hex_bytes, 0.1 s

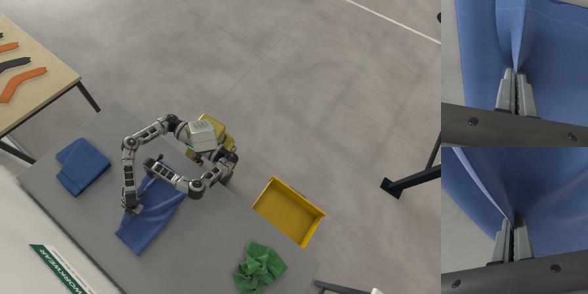R -416 1388 215, -17 96 -22, 89 5 -45, 3. L -308 1397 440, 0 100 0, 78 0 -62, 2. Base. Camera 2217, 5 91 42, 100 -6 0

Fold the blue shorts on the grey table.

8017F87FE7E97FC7F8FFF8057F77F37EA8047FEFE4800800800
